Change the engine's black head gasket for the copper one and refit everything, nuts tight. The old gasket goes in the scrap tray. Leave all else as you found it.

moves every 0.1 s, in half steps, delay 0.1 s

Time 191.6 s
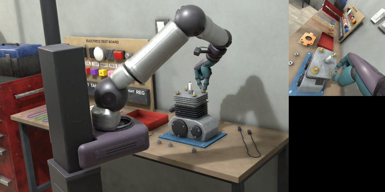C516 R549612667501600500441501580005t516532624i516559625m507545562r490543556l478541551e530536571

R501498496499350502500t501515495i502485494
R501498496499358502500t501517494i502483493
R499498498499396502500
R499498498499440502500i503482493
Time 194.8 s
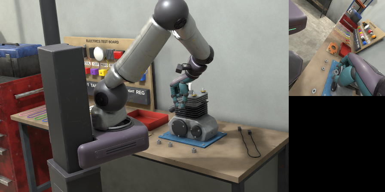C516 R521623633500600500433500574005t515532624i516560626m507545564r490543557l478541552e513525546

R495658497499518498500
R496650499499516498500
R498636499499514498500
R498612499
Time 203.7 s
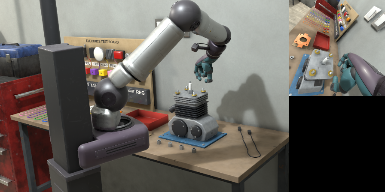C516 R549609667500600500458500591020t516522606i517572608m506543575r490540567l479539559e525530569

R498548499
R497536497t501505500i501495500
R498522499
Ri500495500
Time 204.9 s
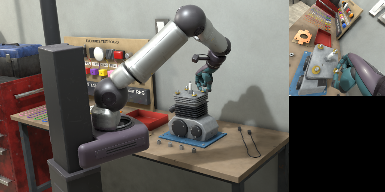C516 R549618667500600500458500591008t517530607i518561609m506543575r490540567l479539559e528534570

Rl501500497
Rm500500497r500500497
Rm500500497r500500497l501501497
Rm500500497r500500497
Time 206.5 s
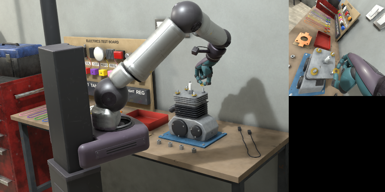C516 R549609666500600500457500590008t517530607i518562608m506544564r490542557l478541552e525531569

R415466396500490500500
R399484378500488500500
R393496371500488500500
R393504369498488501500
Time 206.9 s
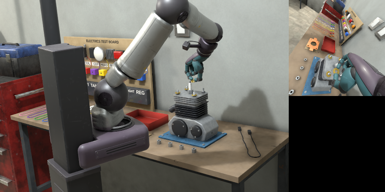C516 R536603651501600500452500588008t517530607i518562608m506544564r490542557l478541552e514522558

R394522373499486502500
R400548380499486502500
R415584398499488502500
R436616424
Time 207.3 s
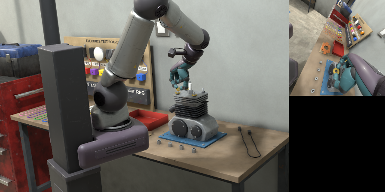C516 R520607632500600500446500584008t517530607i518562608m506544564r490542557l478541552e499516544

R458642451
R477656475500498500500
R489662490500498500500
R495664497
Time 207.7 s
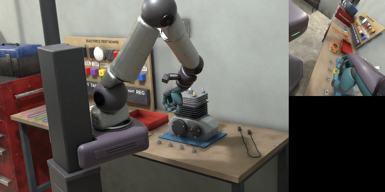C516 R513629624500600500444500583008t517530607i518562608m506544564r490542557l478541552e504522539

R498660499500498500500
R496652499
R498632499
R498604499499498498500
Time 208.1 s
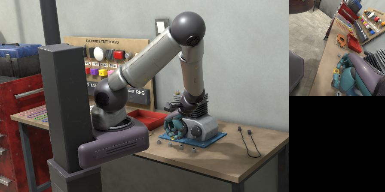C516 R513655624499600500444499583008t517530607i518562608m506544564r490542557l478541552e524537543

R498574499
R498548499
R498528499t500502499i501497500
R498514499t501500500i500499500
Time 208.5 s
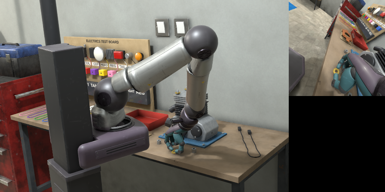C516 R513667624500600500443500582008t517530607i518562608m506544564r490542557l478541552e533548547

Rt500498500i500502500
Rt499495501i499504499
Rt499491500i499511500m500499503r500500502l500500502
Rt499491501i499511500m500499506l501498503
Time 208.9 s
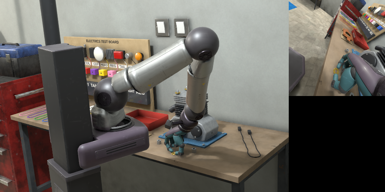C516 R513668624500600500443500582012t517528607i518564608m506544564r490542557l478541552e534549547

Rt499492500i499510499m500500506r500497504l500499503
Rt499495499m500500506r500497504l501498503
Ri499502500m500500504r500498504l501498503
Rt500499499i500497501m500500503l501499503
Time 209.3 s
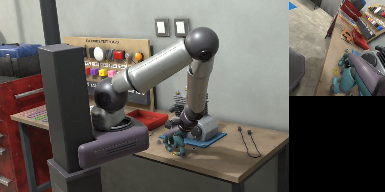C516 R513668624500600500443500582026t516519606i517575607m506544572r490539562l479539556e534549547

Rt500503500r500501503l500500503
Rt500502500i500499500
Rt500505499i500497499m500500497r500501499l500501499
Rr500500497l501500497
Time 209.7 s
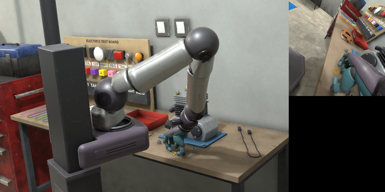C516 R513668624500600500443500582023t516520606i517573607m506544574r491540565l479539559e534549547

R498496501m500500497l501500497
R498480501t501503500i500498500m500500497r500500497l501500498
R498456499t501499501i500501501m500500504r500500502l500500503
R499426498
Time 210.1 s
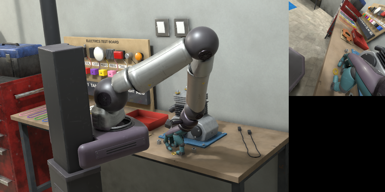C516 R513667624500600500443500582017t517524605i517570607m506544569r491540562l479539556e534549547

R499398498t500498501
R500370500r499500502
R498350499e394400468
R498336499500498500500e380400468
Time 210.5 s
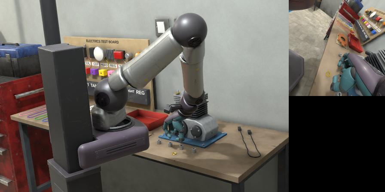C516 R513651624500600500443500582020t517523606i517571608m506544575r490540565l479539559e525538544

R498330501e372408472
R500330506e377420481
R505332517501496502500e393434493
R515348548501492502500
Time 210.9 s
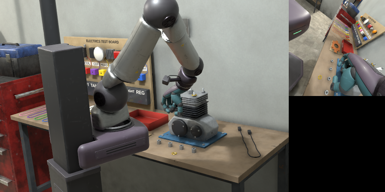C516 R513624624501600500442501582020t517523606i517571608m506544575r490540566l479539560e505523539

R526372582501484502500
R537410616501478502500
R547446639501474502500
R551476652500472500500
